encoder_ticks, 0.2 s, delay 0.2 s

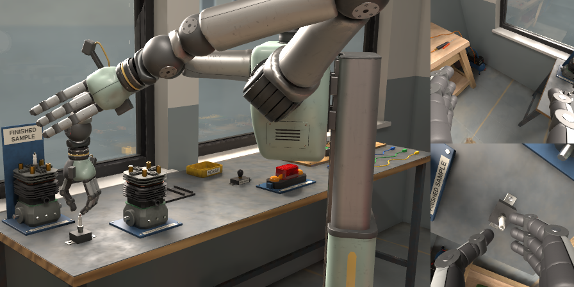R joints 96 1 -128 56 -60 25 -29, 659 -75 105, 1 0 -100, -100 3 -1, 23, tips 0 -21 145, 23 19 147, 0 19 147, -23 19 146. L joints 42 139 -42 142 -12 -1 -146, 470 420 470, 86 -7 -50, -8 -100 0, 126, tips 0 76 145, 23 -74 147, 0 -74 147, -23 -74 147. Torso joints 770. Base. Camera -1 1462 661, 16 -96 -22, -99 -17 1
3144,2062,589,2682,1366,2331,1720,23,0,-21,145,23,19,147,0,19,147,-23,19,146,2526,3625,1566,3661,1911,2037,385,126,0,76,145,23,-74,147,0,-74,147,-23,-74,147,770,0,0,2048

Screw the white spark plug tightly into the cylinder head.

3088,2041,603,2610,1352,2319,1678,19,0,-18,144,23,17,147,0,18,147,-23,19,146,2528,3625,1566,3662,1910,2038,385,126,0,76,145,23,-74,147,0,-74,147,-23,-74,147,770,0,0,2048
